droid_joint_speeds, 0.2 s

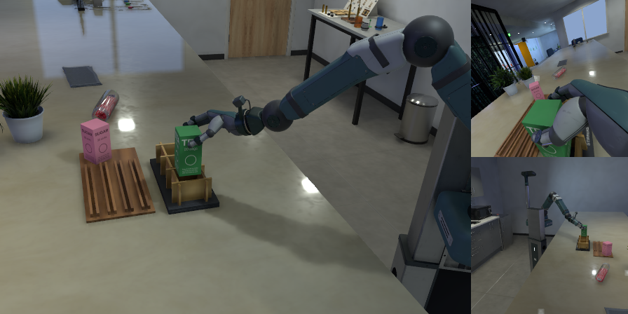R joints 104 38 96 -20 71, -80 -723 1182, 40 -77 -50, -89 -46 0, 53, tips 15 12 125, 24 79 125, 6 80 125. Torso joints 763. Base. Camera 957 -478 1712, -87 -10 -48, -15 99 5

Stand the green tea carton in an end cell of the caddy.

[0.00, 0.02, -0.04, 0.12, -0.10, 0.60, 0.000, 0.000, 0.000, 0.000, 0.000, 0.000, 0.000, 0.000, 0.000, 0.000, 0.000, 0.000, 0.00]
